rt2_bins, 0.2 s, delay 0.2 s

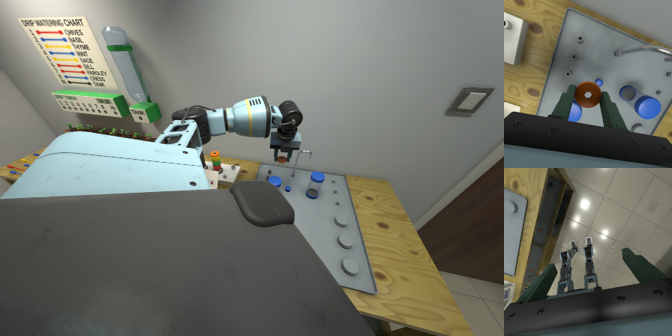R 325 -168 348, 0 0 -100, 0 -100 0, 110. L 466 553 189, 9 16 -98, 87 -50 0, 41. Base. Head 66 39. Camera 115 78 608, 32 71 -63, 91 -41 0

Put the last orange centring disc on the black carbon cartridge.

0 128 128 128 128 128 128 0 100 155 130 128 128 142 170 128 128 128 128 128
